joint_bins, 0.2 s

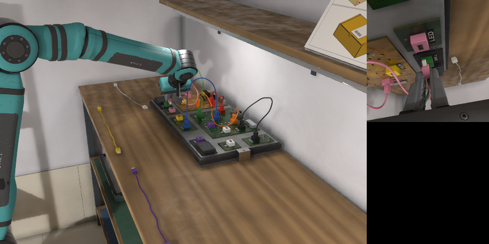R joints 8 10 100 46 65 -93, 799 49 82, 26 62 -74, -92 39 0, 9. Base. Camera -136 -1011 616, 63 66 -41, 72 -69 -1

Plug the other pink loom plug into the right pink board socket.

128 128 129 128 127 127 0 128 128 128
